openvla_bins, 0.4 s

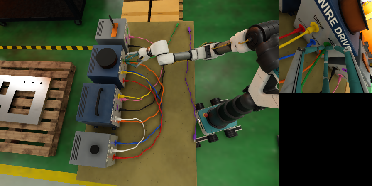R -86 -223 1111, -72 12 68, -20 -98 -3, 8, tips 0 -11 199, 6 3 198, -11 9 199. Base. Camera 1089, -12 -32 -94

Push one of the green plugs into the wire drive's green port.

125 128 128 128 128 128 0 128 128 128 128 128 128 128 128 128 128 128 128
